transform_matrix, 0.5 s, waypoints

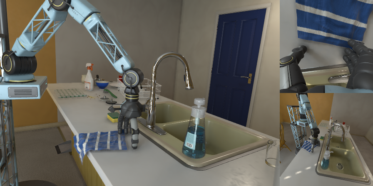R 592 -463 936, -1 1 -100, 1 100 1, 126, tips 0 -77 176, 30 76 178, 0 72 178, -30 73 178. Camera 341 -1307 1332, 32 93 -21, 95 -31 5
matrix: -1.000 0.007 -0.006 0.592 0.007 1.000 0.010 -0.463 0.006 0.010 -1.000 0.936; gripper: 0.126; thumb: 0.000 -0.077 0.176; index: 0.030 0.076 0.178; middle: 0.000 0.072 0.178; ring: -0.030 0.073 0.178

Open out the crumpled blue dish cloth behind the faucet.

matrix: -1.000 0.008 0.006 0.638 0.008 1.000 -0.002 -0.453 -0.006 -0.001 -1.000 0.933; gripper: 0.124; thumb: 0.000 -0.075 0.176; index: 0.030 0.072 0.178
